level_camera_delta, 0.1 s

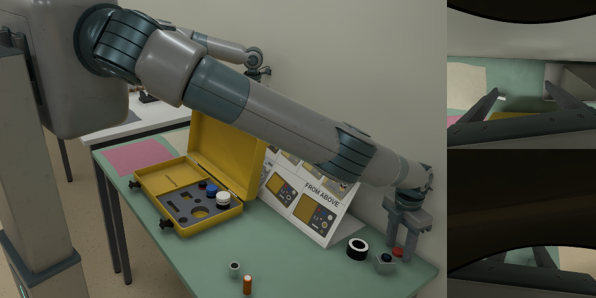R 506 729 758, 10 99 3, 30 0 -95, 53. L 109 567 1284, 0 100 0, 70 0 -71, 128. Base. Camera 743, 0 47 88, 100 -1 0

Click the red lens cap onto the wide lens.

R500500501500500500460 L500500500
